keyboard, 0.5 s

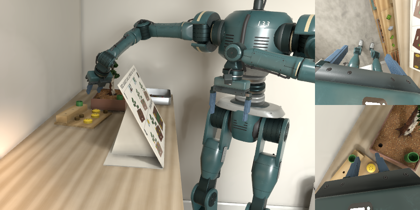R -288 346 1462, -37 79 49, 79 -1 61, 44. L 258 298 1021, 0 100 0, -81 0 59, 110. Base. Camera 1317, 1 26 96, 100 -5 0

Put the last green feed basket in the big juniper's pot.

R> a50 f13 s28 e8 j1
